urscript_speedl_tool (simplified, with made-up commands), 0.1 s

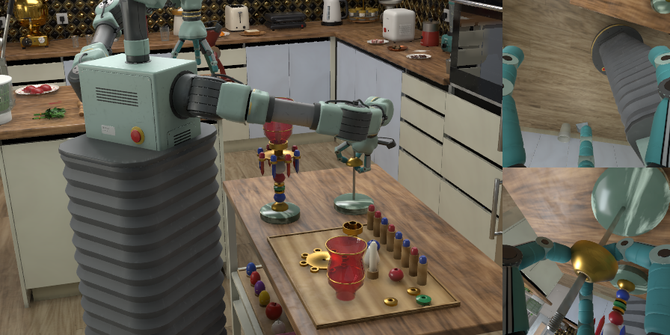R 294 734 2011, -24 85 46, -55 27 -79, 34, tips 0 -26 131, 21 11 132, -22 12 132. L -201 435 2174, 0 100 0, 83 0 -55, 142, tips 0 82 147, 71 -41 147, -71 -41 147. Base. Camera 883, -1 34 94, 100 4 0

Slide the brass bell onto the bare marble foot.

right: speedl(in_tool([0.081, 0.048, 0.131, 0.04, -0.07, 0.07]), a=5)
right: rq_move(197)
right: set_thumb([0.000, 0.000, 0.000])
right: set_index([0.000, 0.000, 0.000])
right: set_middle([0.000, 0.000, 0.000])
left: speedl(in_tool([0.000, 0.000, 0.000, 0.00, 0.00, 0.00]), a=5)
left: rq_move(0)
left: set_thumb([0.000, 0.000, 0.000])
left: set_index([0.000, 0.000, 0.000])
left: set_middle([0.000, 0.000, 0.000])
set_base([0.000, 0.000, 0.00])
